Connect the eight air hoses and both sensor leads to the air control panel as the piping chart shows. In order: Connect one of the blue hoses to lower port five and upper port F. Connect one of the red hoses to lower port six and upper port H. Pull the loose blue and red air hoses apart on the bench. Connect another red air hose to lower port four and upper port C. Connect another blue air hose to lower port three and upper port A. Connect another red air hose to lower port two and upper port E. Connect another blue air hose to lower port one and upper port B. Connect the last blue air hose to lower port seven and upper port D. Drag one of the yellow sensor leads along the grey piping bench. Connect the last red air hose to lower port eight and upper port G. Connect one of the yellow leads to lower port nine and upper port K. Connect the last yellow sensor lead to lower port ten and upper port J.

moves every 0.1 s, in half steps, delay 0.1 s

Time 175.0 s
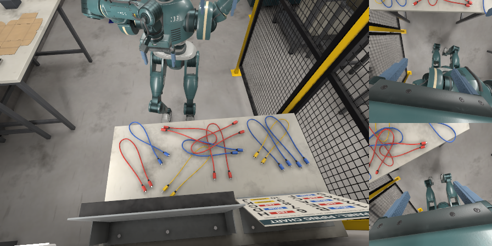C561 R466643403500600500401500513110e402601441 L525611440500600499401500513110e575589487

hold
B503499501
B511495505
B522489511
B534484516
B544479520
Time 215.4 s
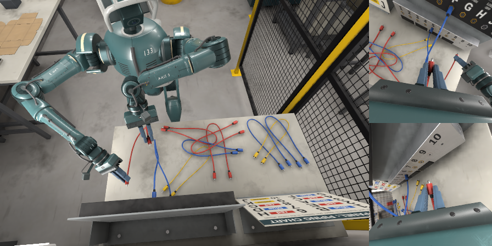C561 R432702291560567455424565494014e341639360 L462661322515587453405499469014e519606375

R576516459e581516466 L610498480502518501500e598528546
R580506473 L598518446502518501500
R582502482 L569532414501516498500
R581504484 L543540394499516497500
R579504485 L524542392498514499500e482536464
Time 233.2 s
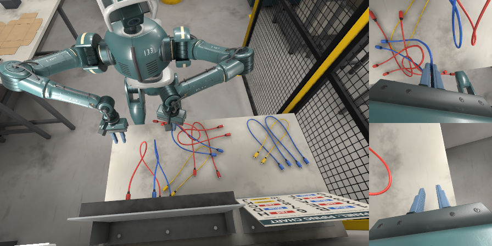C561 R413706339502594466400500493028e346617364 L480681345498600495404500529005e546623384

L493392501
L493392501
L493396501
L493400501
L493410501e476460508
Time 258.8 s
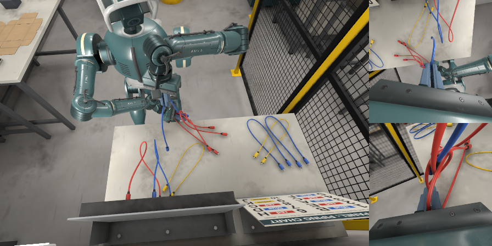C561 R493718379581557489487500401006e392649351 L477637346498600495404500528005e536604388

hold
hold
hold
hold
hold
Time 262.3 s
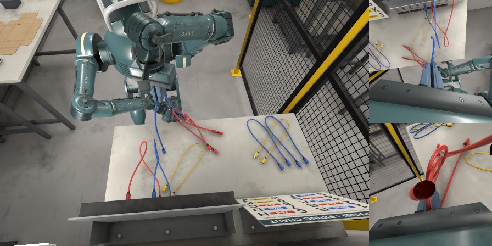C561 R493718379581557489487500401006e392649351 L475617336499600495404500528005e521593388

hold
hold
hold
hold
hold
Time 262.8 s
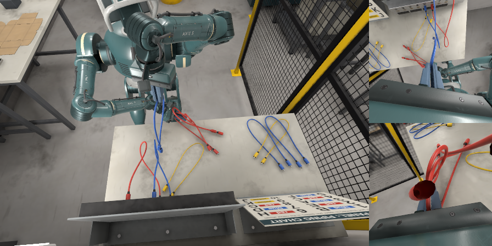C561 R493718379581557489487500401006e392649351 L475617336499600495404500528005e521593388

hold
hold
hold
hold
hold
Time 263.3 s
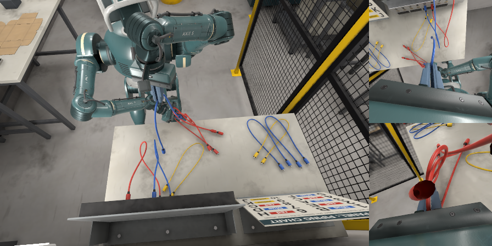C561 R493718379581557489487500401006e392649351 L475617336499600495404500528005e521593388

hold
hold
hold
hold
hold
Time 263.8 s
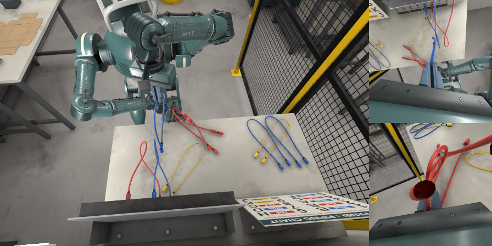C561 R493718379581557489487500401006e392649351 L475617336499600495404500528005e521593388

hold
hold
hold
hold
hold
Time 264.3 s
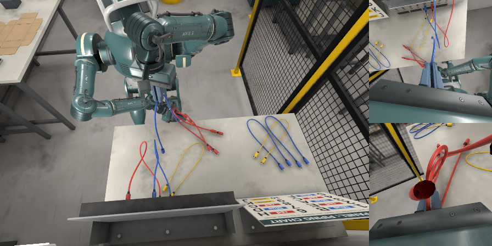C561 R493718379581557489487500401006e392649351 L475617336499600495404500528005e521593388

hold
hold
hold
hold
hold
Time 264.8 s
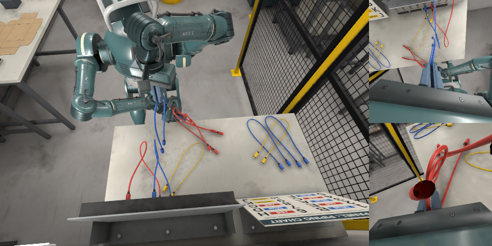C561 R493718379581557489487500401006e392649351 L475617336499600495404500528005e521593388

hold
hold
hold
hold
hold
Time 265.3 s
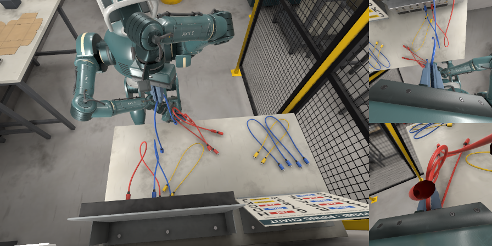C561 R493718379581557489487500401006e392649351 L475617336499600495404500528005e521593388

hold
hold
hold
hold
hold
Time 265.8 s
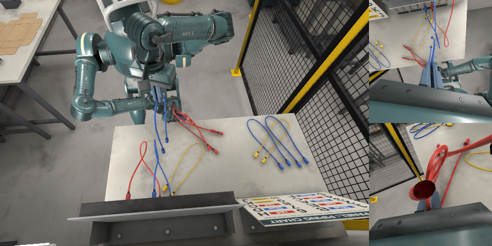C561 R493718379581557489487500401006e392649351 L475617336499600495404500528005e521593388

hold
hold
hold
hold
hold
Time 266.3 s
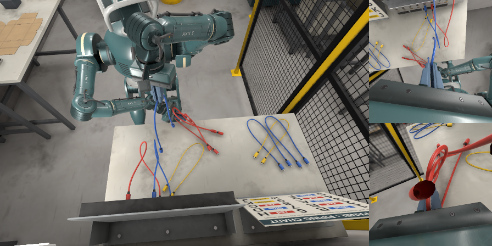C561 R493718379581557489487500401006e392649351 L475617336499600495404500528005e521593388

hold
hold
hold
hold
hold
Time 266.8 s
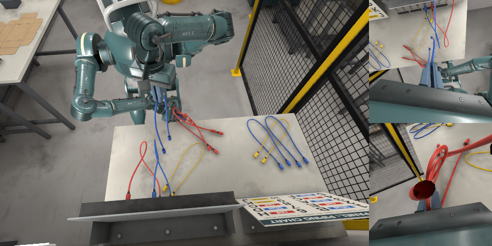C561 R493718379581557489487500401006e392649351 L475617336499600495404500528005e521593388

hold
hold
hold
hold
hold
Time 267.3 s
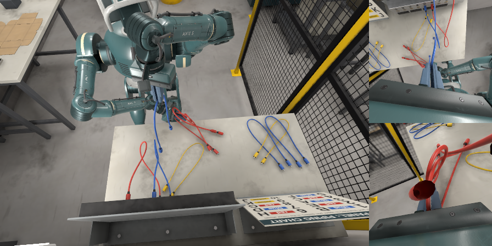C561 R493718379581557489487500401006e392649351 L475617336499600495404500528005e521593388

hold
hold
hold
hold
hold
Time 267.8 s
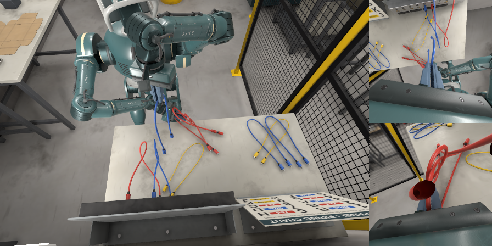C561 R493718379581557489487500401006e392649351 L475617336499600495404500528005e521593388

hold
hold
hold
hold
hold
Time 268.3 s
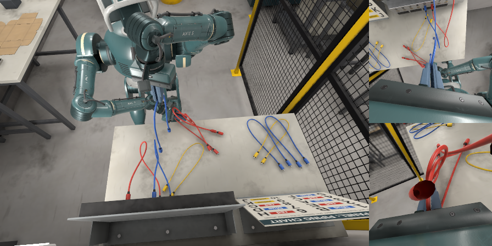C561 R493718379581557489487500401006e392649351 L475617336499600495404500528005e521593388

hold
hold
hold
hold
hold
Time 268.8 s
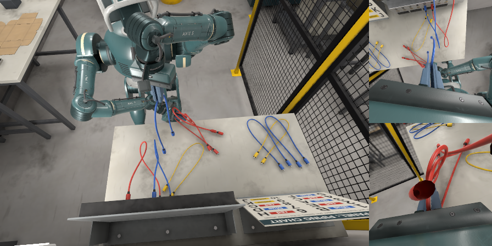C561 R493718379581557489487500401006e392649351 L475617336499600495404500528005e521593388

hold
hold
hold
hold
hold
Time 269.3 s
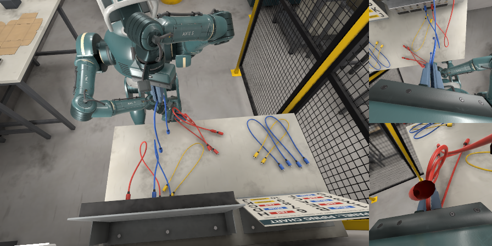C561 R493718379581557489487500401006e392649351 L475617336499600495404500528005e521593388

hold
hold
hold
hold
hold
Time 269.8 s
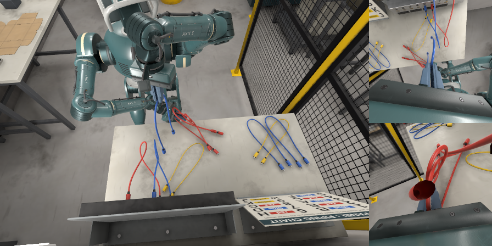C561 R493718379581557489487500401006e392649351 L475617336499600495404500528005e521593388

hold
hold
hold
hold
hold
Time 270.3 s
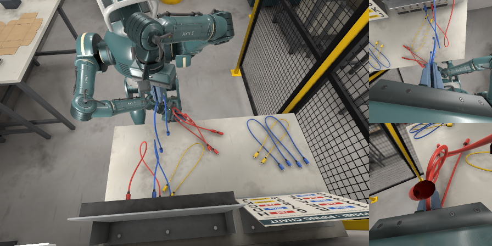C561 R493718379581557489487500401006e392649351 L475617336499600495404500528005e521593388

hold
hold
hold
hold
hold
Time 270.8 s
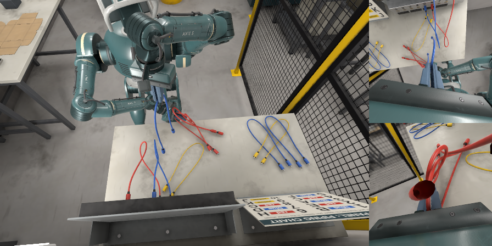C561 R493718379581557489487500401006e392649351 L475617336499600495404500528005e521593388

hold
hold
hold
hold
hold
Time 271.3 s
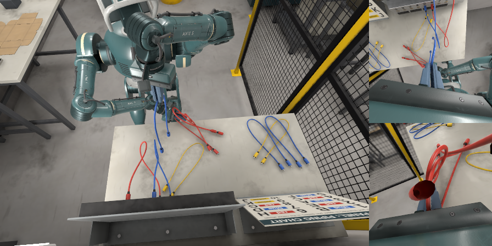C561 R493718379581557489487500401006e392649351 L475617336499600495404500528005e521593388

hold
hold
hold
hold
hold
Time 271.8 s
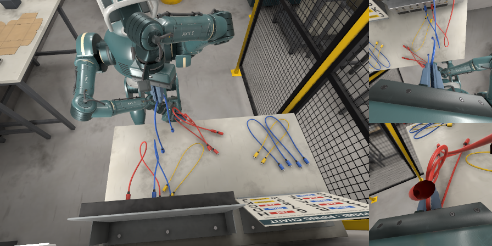C561 R493718379581557489487500401006e392649351 L475617336499600495404500528005e521593388

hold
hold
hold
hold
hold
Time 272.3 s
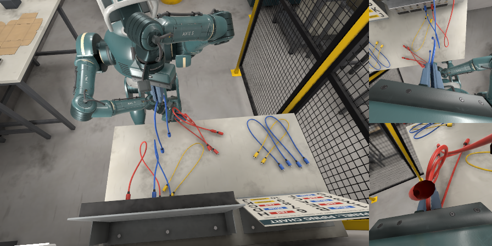C561 R493718379581557489487500401006e392649351 L475617336499600495404500528005e521593388

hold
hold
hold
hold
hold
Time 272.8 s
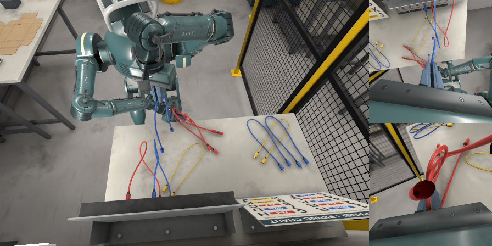C561 R493718379581557489487500401006e392649351 L475617336499600495404500528005e521593388

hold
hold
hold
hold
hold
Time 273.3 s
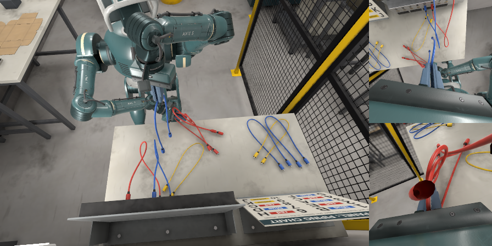C561 R493718379581557489487500401006e392649351 L475617336499600495404500528005e521593388

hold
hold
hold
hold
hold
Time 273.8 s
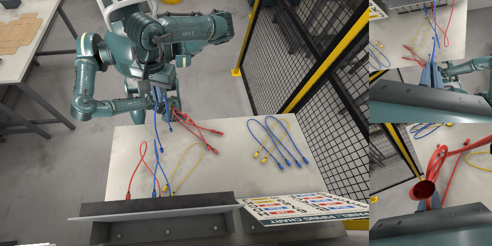C561 R493718379581557489487500401006e392649351 L475617336499600495404500528005e521593388

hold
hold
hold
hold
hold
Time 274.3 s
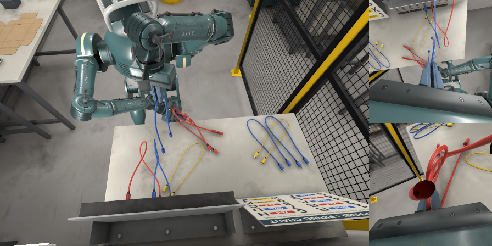C561 R493718379581557489487500401006e392649351 L475617336499600495404500528005e521593388

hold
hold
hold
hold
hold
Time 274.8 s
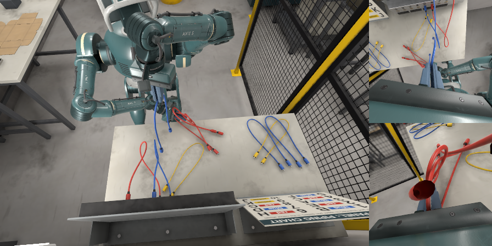C561 R493718379581557489487500401006e392649351 L475617336499600495404500528005e521593388

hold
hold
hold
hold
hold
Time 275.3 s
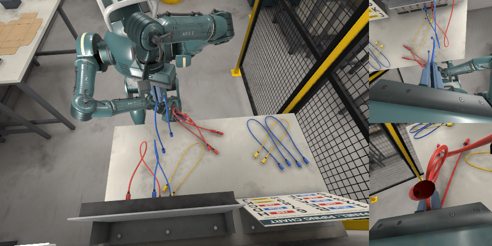C561 R493718379581557489487500401006e392649351 L475617336499600495404500528005e521593388

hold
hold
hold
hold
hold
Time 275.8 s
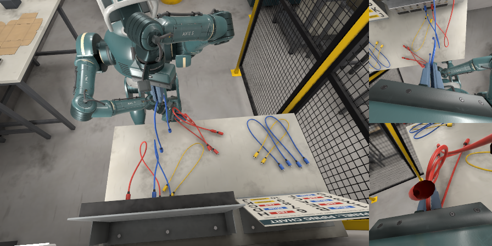C561 R493718379581557489487500401006e392649351 L475617336499600495404500528005e521593388

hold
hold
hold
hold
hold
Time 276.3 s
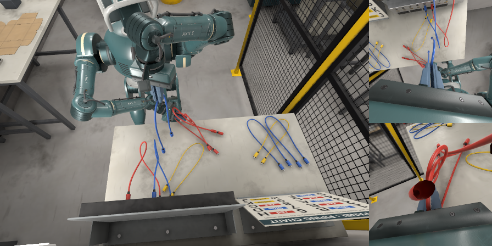C561 R493718379581557489487500401006e392649351 L475617336499600495404500528005e521593388

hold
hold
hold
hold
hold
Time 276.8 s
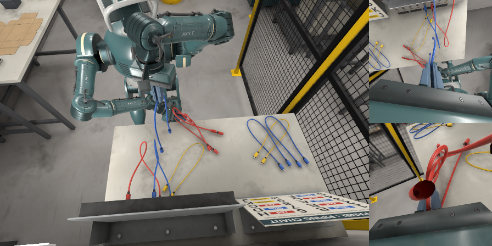C561 R493718379581557489487500401006e392649351 L475617336499600495404500528005e521593388

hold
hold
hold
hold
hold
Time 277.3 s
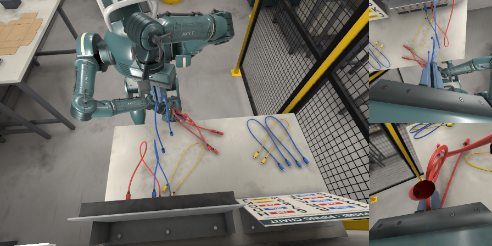C561 R493718379581557489487500401006e392649351 L475617336499600495404500528005e521593388

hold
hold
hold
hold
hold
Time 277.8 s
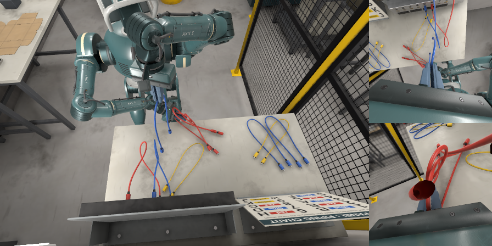C561 R493718379581557489487500401006e392649351 L475617336499600495404500528005e521593388

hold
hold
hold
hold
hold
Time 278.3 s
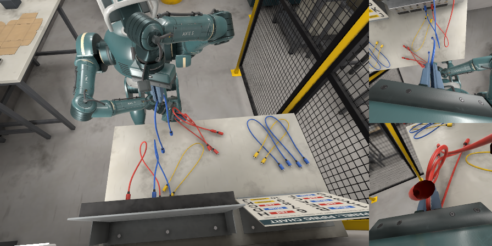C561 R493718379581557489487500401006e392649351 L475617336499600495404500528005e521593388

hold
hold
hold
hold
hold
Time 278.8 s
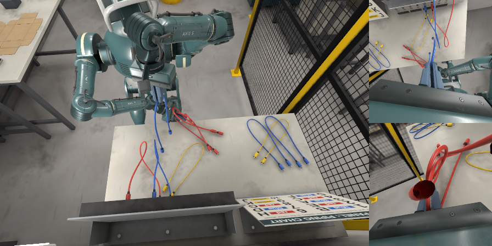C561 R493718379581557489487500401006e392649351 L475617336499600495404500528005e521593388

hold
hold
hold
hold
L541512484496496500500
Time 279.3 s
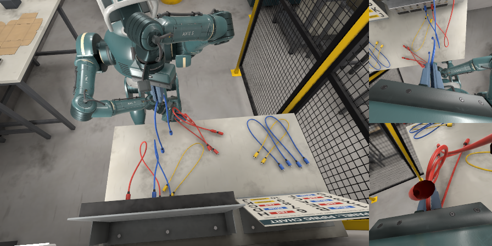C561 R493718379581557489487500401006e392649351 L475617336499600495404500528005e521593388

L585526468492492498500
L614536458491488500500
L615536456490488497500e560530518
L614536458488488497500e555528520
L614534458488488497500e550528520
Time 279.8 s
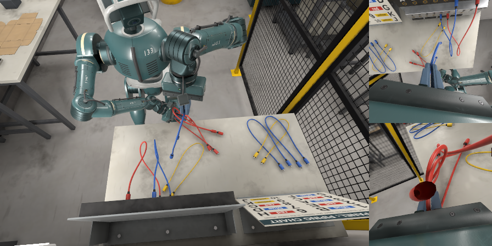C561 R493718379581557489487500401006e392649351 L499624327501599489402503520005e533599390

L617536457490488497500e546532516
L618538455490488497500e540532513
L618538455489486495500e535532510
L617536457489486495500e528530507
L617536457491488496500e522530504
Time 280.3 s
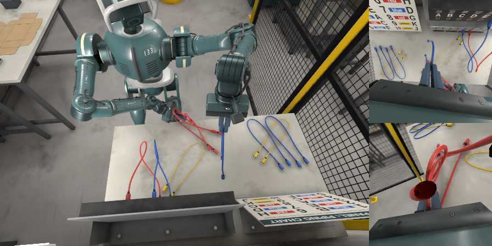C561 R493718379581557489487500401006e392649351 L529635317505598480401507508005e545607394

L615538456489488495500e519528498
L603548457489486495500e516530495
L578562463491486496500e515532496
L515572478498492499500e512528495
L452578494505496504500e508522497
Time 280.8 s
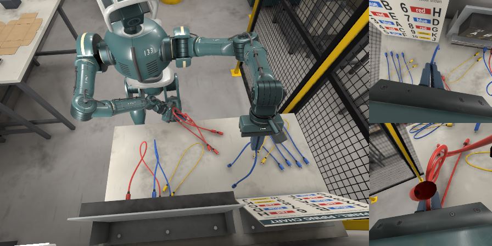C561 R493718379581557489487500401006e392649351 L554648307511596474401511496005e550615393

L412574506506500505500e504516495
L405570511508500506500e499512493
L407570512508500506500
L412572512509500504500
L417576511509502504500
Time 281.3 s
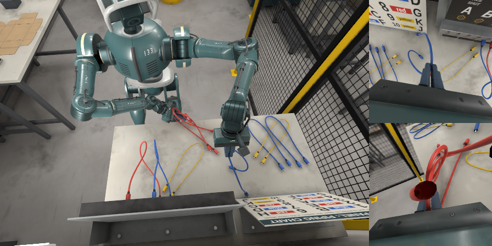C561 R493718379581557489487500401006e392649351 L533667309508598480400507496005e550619391

L425580512508502506500
L433584509506500505500e487520476
L440588509506500505500e485520475
L447590508506500505500e485526472
L454592507506500505500e486532473
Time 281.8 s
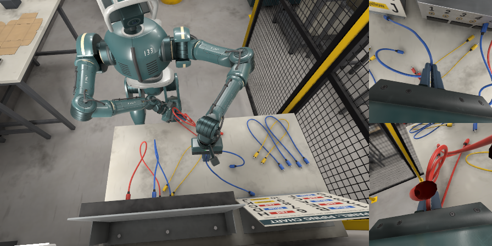C561 R493718379581557489487500401006e392649351 L515689311504599487400504497005e547624384

L459592507507500504500e483534472
L460592505507500504500e479536470
L462592506506500505500e480540472
L463590507506500505500e479542474
L473578505e480538477
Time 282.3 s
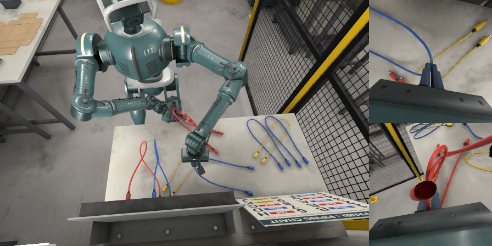C561 R493718379581557489487500401006e392649351 L504713312501600493400501496005e542634376

L486558502502500501523e486528484
L496532500e493516492
Le497506496
L500500500
hold
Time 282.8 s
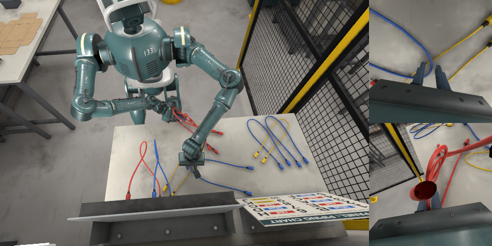C561 R493718379581557489487500401006e392649351 L502723313501600494400500496028e539640373

hold
L500494500
L502468501
L501438503
L500418504
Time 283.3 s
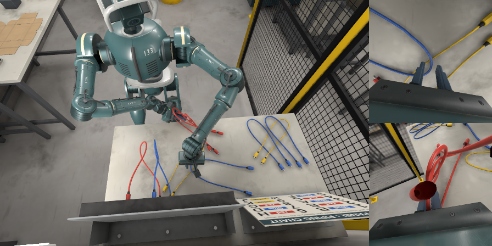C561 R493718379581557489487500401006e392649351 L502719313500600494400500496028e539639374

L500414504e506458514
L503430504e504466511
L501454503e501476507
L501476503
L500488500
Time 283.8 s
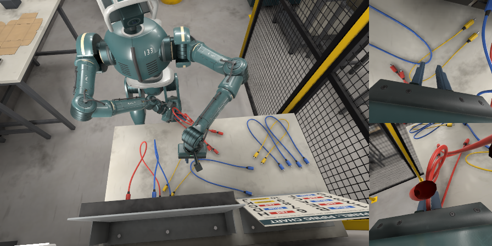C561 R493718379581557489487500401006e392649351 L502702314500600494400500496028e541630377

L500496500
hold
hold
L500500500
hold
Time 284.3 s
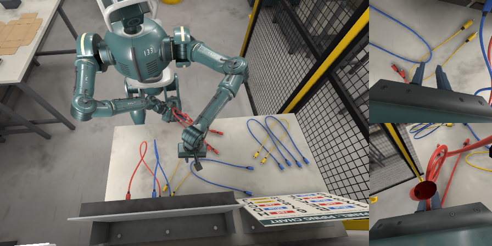C561 R493718379581557489487500401006e392649351 L502701314500600494400500496028e541629377

hold
hold
hold
hold
L504478520500496500500
